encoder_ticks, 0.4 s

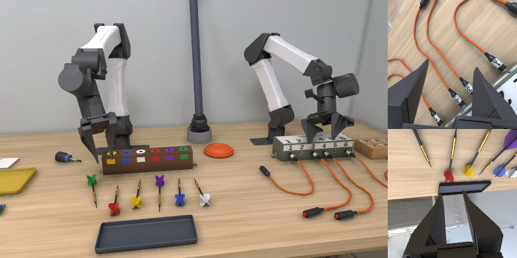R joints -9 -12 120 42 70 -25, 363 -308 893, 51 26 -82, -37 93 7, 33. L joints -37 -30 145 41 58 87, 308 328 888, 60 -21 -77, -74 -51 -44, 75. Camera 1058 -167 1213, -93 13 -34, 14 99 -1
1941,1913,3418,2526,2843,1766,33,1626,1705,3692,2515,2711,3039,75

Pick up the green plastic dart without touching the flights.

1939,1970,3393,2561,2946,1763,33,1626,1705,3692,2515,2711,3039,75
